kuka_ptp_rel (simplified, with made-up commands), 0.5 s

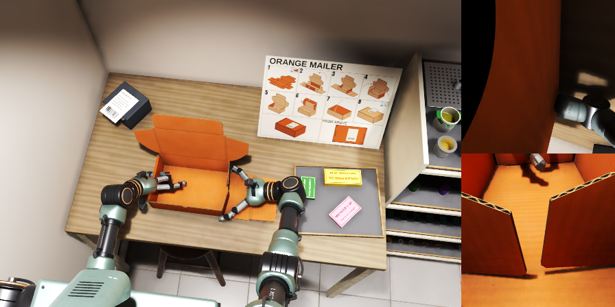R joints 29 8 38 74 -85 -25, 537 -108 21, 3 91 -41, 100 -2 4, 126, tips 0 -90 136, 12 86 138, -12 84 140. L joints 2 -9 89 16 -53 -102, 571 103 20, 61 -34 -72, 18 94 -29, 49, tips 0 21 131, 12 -84 137, -12 -7 126. Torso joints 780. Base. Camera 41 -193 1398, 42 5 -91, 12 -99 0

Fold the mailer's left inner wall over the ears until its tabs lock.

R: PTP_REL {A1 0.14, A2 -0.07, A3 -0.19, A4 -0.08, A5 0.04, A6 0.01}
L: PTP_REL {A1 0.38, A2 2.53, A3 -2.12, A4 8.24, A5 1.32, A6 -1.07}
L: GRIP(37.7)
L: SET_index({index_x 0.0, index_y -1.6, index_z -0.4})
